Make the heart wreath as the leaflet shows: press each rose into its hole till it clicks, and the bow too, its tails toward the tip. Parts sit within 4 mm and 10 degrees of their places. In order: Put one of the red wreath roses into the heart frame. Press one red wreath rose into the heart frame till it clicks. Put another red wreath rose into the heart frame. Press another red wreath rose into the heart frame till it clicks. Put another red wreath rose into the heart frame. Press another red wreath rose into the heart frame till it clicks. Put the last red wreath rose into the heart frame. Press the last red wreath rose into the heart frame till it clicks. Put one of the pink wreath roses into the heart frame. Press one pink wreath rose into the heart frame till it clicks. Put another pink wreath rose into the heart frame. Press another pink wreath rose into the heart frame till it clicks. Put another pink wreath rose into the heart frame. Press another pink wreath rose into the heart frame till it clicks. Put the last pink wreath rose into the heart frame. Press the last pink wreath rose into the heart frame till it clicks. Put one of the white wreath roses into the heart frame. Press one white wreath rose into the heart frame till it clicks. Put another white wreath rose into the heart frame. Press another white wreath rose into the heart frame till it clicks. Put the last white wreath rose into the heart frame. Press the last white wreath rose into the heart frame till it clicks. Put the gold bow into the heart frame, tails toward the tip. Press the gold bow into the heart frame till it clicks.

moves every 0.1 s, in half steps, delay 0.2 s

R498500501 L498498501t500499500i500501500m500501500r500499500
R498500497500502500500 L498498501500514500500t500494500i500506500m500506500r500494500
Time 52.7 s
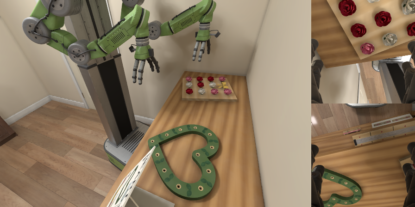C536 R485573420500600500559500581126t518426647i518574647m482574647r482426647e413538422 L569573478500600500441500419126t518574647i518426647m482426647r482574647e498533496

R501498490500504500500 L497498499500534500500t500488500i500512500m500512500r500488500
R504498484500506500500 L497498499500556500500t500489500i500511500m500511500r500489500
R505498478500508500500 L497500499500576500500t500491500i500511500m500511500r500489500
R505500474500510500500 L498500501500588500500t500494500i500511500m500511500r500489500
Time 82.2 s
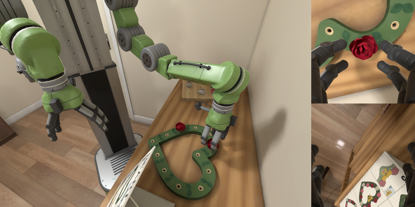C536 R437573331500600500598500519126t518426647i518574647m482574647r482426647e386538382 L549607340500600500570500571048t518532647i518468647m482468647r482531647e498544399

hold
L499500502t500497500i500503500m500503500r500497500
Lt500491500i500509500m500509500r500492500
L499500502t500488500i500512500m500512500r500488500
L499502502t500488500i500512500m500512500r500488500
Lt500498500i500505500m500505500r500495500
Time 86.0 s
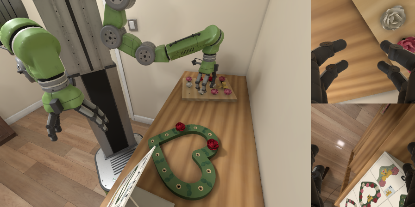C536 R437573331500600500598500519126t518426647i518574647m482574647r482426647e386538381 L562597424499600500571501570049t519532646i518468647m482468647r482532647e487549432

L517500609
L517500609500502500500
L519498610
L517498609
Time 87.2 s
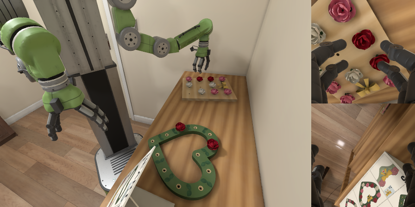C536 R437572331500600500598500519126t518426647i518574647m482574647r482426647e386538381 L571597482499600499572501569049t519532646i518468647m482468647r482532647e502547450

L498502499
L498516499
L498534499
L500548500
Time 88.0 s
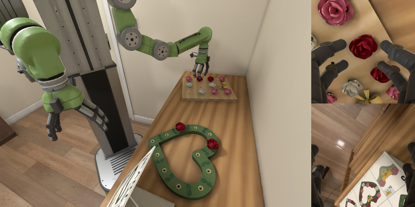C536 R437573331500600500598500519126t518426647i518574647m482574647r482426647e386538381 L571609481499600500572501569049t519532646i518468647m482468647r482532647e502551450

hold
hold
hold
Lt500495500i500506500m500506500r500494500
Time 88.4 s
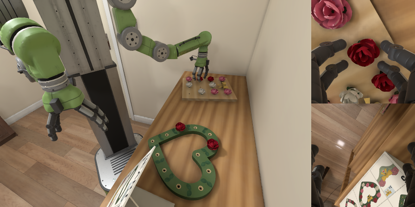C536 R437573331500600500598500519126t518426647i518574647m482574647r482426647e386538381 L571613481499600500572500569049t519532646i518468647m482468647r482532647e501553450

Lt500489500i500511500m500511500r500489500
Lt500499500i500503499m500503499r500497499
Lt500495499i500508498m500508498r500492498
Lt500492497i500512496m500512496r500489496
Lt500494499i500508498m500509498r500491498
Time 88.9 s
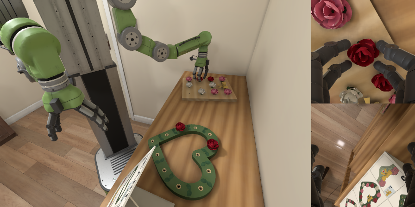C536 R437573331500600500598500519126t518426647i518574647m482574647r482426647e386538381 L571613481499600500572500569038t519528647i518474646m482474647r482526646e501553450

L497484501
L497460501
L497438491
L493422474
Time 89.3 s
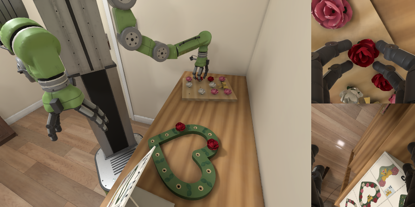C536 R437573331500600500598500519126t518426647i518574647m482574647r482426647e386538381 L571612481500600500572500569033t519525646i518476646m482476646r482524646e501552450

L487430446t500495498i500508498m500508498r500492498
L480462413500502500500i500509498m500509498r500491498
L476488394t500494498i500510498m500510497r500490497
L475498388499502502500i500509498
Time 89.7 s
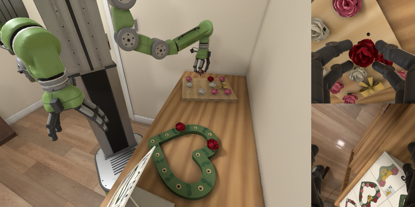C536 R437572331500600500598500519126t518426647i518574647m482574647r482426647e386538381 L570597475500600500572500570031t519524646i518477645m482477646r482523646e499548447

L475500388
L475500388i500507498
L475500388
L475498388497502501500
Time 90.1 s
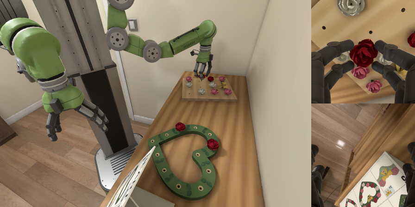C536 R437573331500600500598500519126t518426647i518574647m482574647r482426647e386538381 L566596452500600501573499569029t519524645i518479645m482479645r482522645e491548439

L475498388i500507498
L475498388
L475500388
L474500390
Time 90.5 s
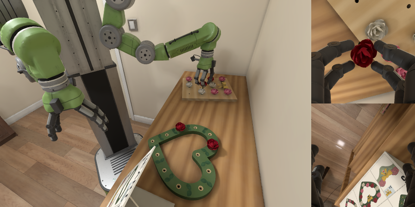C536 R437573331500600500598500519126t518426647i518574647m482574647r482426647e386538381 L561595428500600501573499568027t519523645i518479645m482479645r482521645e486548433

L474498390497502501500
L475498388
L475498388
L474498390
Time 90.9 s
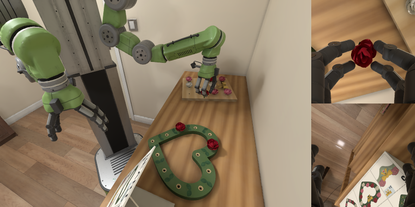C536 R437573331500600500598500519126t518426647i518574647m482574647r482426647e386538381 L557595404500600501574500568026t519522645i518480645m482480645r482520645e485546428

L476498391e519496460
L477498389500502500500e522494455
L476498391e521490449
L476496391497502501500e521486447
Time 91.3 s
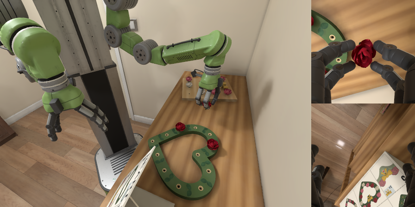C536 R437573331500600500598500519126t518426647i518574647m482574647r482426647e386538381 L552595379500600501574500567025t519522645i518481645m482480645r482520645e488544421

Re500498500 L476498391e521486442
L476496391
L476496391
L476498391498502499500
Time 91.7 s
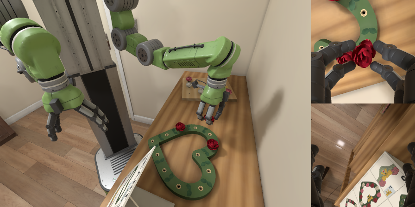C536 R437573331500600500598500519126t518426647i518574647m482574647r482426647e386538382 L547595355499600501575500566024t519521645i518481645m482481645r482520645e493541409

L476498394
L479496398
L482496411
L484496432
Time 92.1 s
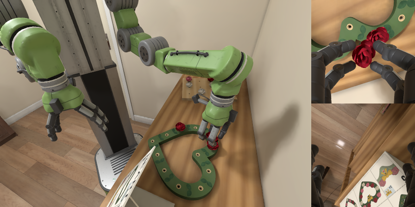C536 R437573331500600500598500518126t518426647i518574647m482574647r482426647e386538382 L543595331500600501575499566024t519521645i518482645m482481645r482519645e497536393

L490498460
L495498485
Lt500499500i500502499m500504499r500496499
L501498503t500500501i500499500m500502500r500498500
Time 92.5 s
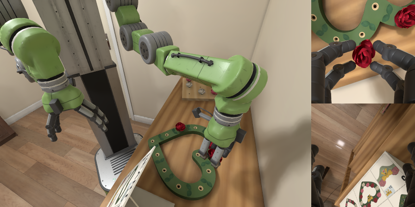C536 R437573331500600500598500519126t518426647i518574647m482574647r482426647e386538382 L540595315500600501575500566023t519521645i518482645m482481645r482519645e500529381

hold
L498508503e502494501
L496524507t500495499i500506499m500507499r500493499
L493540510
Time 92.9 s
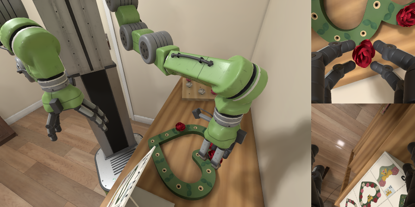C536 R437573331500600500598500519126t518426647i518574647m482574647r482426647e386538382 L540594315500600500575500566025t519522646i518481645m482481645r482520645e500530381

L492554512m500507498
L495552508m500507498r500493498
L498542503
L499532502
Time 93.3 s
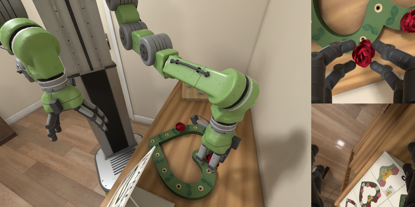C536 R437573331500600500598500518126t518426647i518574647m482574647r482426647e386538382 L538605317500600501575500566023t519520646i518482645m482481646r482519646e499533382

L499528502
L499520502
hold
hold
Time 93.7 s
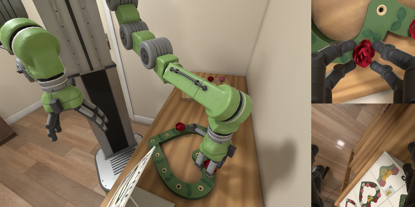C536 R437573331500600500598500519126t518426647i518574647m482574647r482426647e386538382 L538611317500600501575500566022t519520646i518482645m482482646r482519646e499535382

Lt500496499i500507498m500508497r500492497
Lt500497499i500505499m500507498r500494498
hold
Lt500498500i500504499m500505499r500496499
Lt500499500i500501500m500502500r500499500
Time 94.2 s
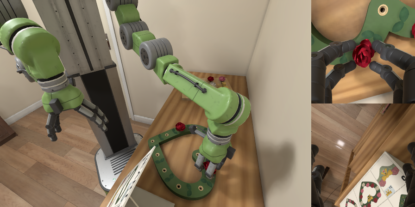C536 R437573331500600500598500518126t518426647i518574647m482574647r482426647e386538382 L538612317500600500575500566021t519519646i518482645m482482646r482518645e499535382

Lt500501500i500499500m500499500r500501500
Li500499500r500501500
Lt500502500i500498500m500498500r500502500
Lt500503500i500498500m500498500r500503500
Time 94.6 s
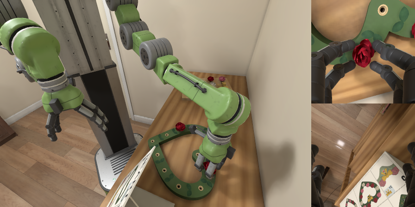C536 R437573331500600500598500519126t518426647i518574647m482574647r482426647e386538382 L538612317500600500575500566024t519520646i518481646m482480646r482519646e499535382

Lt500506500i500494500m500493500r500506500
Lt500509500i500488500m500490500r500510500
Lt500508501i500490501r500509501
hold
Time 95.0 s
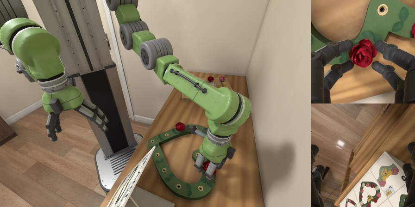C536 R437573331500600500598500519126t518426647i518574647m482574647r482426647e386538382 L539613317500600500575500566033t519525646i518476646m482476646r482524646e499535382

Lr500503501
Lm500498500
L498496503r500501500
L499486502
L499476502
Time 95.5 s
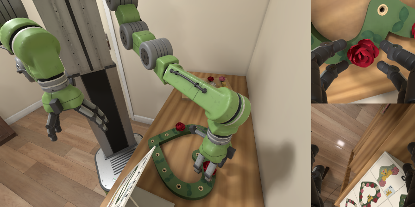C536 R437573331500600500598500519126t518426647i518574647m482574647r482426647e386538382 L539612317500600500575500566047t519532647i518468647m482468646r482531647e499535382

L499472502
L498476503
hold
hold
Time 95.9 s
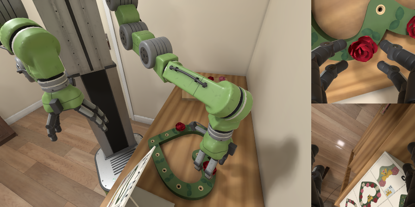C536 R437573331500600500598500519126t518426647i518574647m482574647r482426647e386538382 L539607317500600500575500566047t519532647i518468647m482468646r482532647e499534383

hold
Lt500494500i500506500m500505501r500494500
Lt500488500i500511500m500511501r500489500
L499500502t500488500i500512500m500512500r500488500
Lt500488500i500512500m500513500r500488500
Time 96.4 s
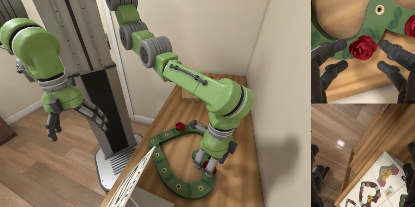C536 R437573331500600500598500519126t518426647i518574647m482574647r482426647e386538382 L539607317500600500575500566045t519530647i518469647m482469646r482531647e499534383

L499500502t499497499i500504499m500505499r500496499
L497500501t499493498i500509497m500510497r500491497
L497502501t500498500i500504500m500504500r500496500
L499502502t500498500i500503500m500503500r500497500
